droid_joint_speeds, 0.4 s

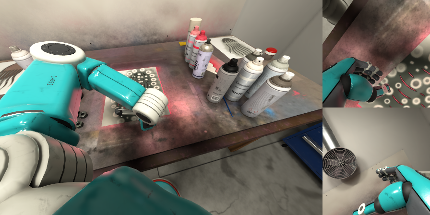R joints 88 12 -42 123 27 -71 129, 309 85 425, 17 99 4, 95 -17 25, 63, tips 10 -8 81, 14 69 82, 3 70 83, -8 70 80, -19 69 68. L joints 97 58 -112 143 66 -95 -43, 243 204 57, 49 68 -55, 41 38 83, 14, tips 10 -19 82, 13 -43 83, 3 -43 83, -8 -43 81, -19 -44 72. Torso joints 378. Head 31 52. Camera 102 39 381, 52 31 -79, 51 -86 0

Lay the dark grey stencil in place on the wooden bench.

[0.00, 0.00, 0.00, 0.00, 0.00, 0.00, 0.00, 0.00, 0.000, 0.000, 0.000, 0.000, 0.000, 0.000, 0.000, 0.000, 0.000, 0.000, 0.000, 0.000, 0.000, 0.000, 0.000, 0.02, -0.11, 0.06, 0.01, 0.11, -0.05, 0.10, 0.57, 0.000, 0.026, 0.001, 0.000, -0.028, 0.000, 0.000, -0.028, 0.000, 0.000, -0.029, 0.000, 0.000, -0.031, 0.001, 0.000, 0.00, 0.00]
